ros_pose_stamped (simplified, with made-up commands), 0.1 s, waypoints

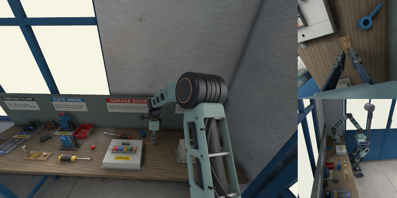R 532 91 919, 0 -1 -100, 100 -6 0, 18. Base. Camera 11 133 1505, 89 -2 -46, -2 -100 0
pose: {position: {x: 0.5320, y: 0.0912, z: 0.9187}, orientation: {x: 0.726, y: 0.687, z: -0.002, w: 0.002}}
gripper: {position: 0.0177}
base: {forward: 0.0000, left: 0.0000, turn_left: 0.000}

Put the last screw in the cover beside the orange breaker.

pose: {position: {x: 0.5332, y: 0.0900, z: 0.9075}, orientation: {x: 0.727, y: 0.687, z: -0.002, w: 0.002}}
base: {forward: -0.0003, left: 0.0002, turn_left: 0.000}
